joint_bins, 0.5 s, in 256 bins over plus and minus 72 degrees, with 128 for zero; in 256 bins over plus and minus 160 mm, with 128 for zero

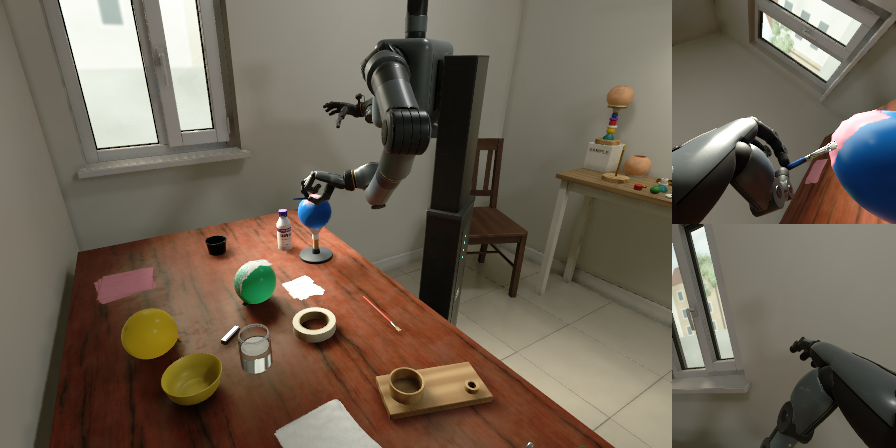R joints -22 32 -1 129 4 -30 78, 533 -318 402, 67 48 -56, 72 -61 34, 96, tips 17 -36 107, 32 130 106, 6 131 107, -20 131 104. L joints -45 58 -44 125 -85 -76 111, 270 290 252, 54 43 -73, -75 -15 -64, 0, tips 17 -37 107, 24 -52 109, 6 -45 63, -14 -43 56. Torso joints 829. Base. Camera -357 1213 648, 45 -80 -40, -87 -49 -1

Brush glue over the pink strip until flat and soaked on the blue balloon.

128 128 128 128 128 128 128 255 128 128 128 128 128 128 128 128 128 128 128 128 126 136 132 123 131 135 157 1 128 128 128 128 128 128 128 128 128 128 128 128 128 128 128 128
